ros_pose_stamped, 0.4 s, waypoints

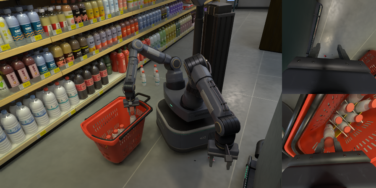R 461 -1 335, 0 0 -100, 99 -11 0, 30. L 207 682 481, -1 0 -100, 86 -50 -1, 58. Base. Camera 617 1138 1198, -17 -84 -52, -97 25 -8
right_pose: {position: {x: 0.4610, y: -0.0012, z: 0.3353}, orientation: {x: 0.746, y: 0.666, z: 0.001, w: 0.001}}
right_gripper: {position: 0.0300}
left_pose: {position: {x: 0.2075, y: 0.6821, z: 0.4806}, orientation: {x: -0.867, y: -0.499, z: 0.002, w: 0.002}}
left_gripper: {position: 0.0582}
base: {forward: 0.0000, left: 0.0000, turn_left: 0.000}

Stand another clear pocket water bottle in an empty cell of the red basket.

right_pose: {position: {x: 0.4609, y: -0.0014, z: 0.2603}, orientation: {x: 0.748, y: 0.664, z: 0.001, w: 0.002}}
right_gripper: {position: 0.0241}
left_pose: {position: {x: 0.2075, y: 0.6821, z: 0.4814}, orientation: {x: -0.867, y: -0.499, z: 0.002, w: 0.003}}
base: {forward: 0.0000, left: 0.0005, turn_left: 0.001}
